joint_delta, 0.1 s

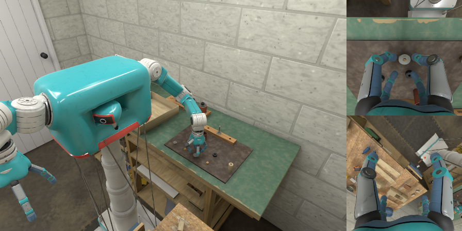R joints 85 105 -59 127 115 -101 -43, 298 -379 454, 1 -9 -100, 2 100 -9, 126, tips 0 -73 123, 72 0 123, 0 72 123, -72 0 123. L joints 2 47 -24 120 43 -97 83, 297 359 57, 0 0 -100, -71 -71 0, 46, tips 0 30 123, 30 0 123, 0 -30 123, -30 0 123. Torso joints 625. Base. Camera 775 -360 901, -55 61 -58, 75 66 -1

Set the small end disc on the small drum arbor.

L492487485468476531486501t500500500i499500500m500499500r500500501 B500500500
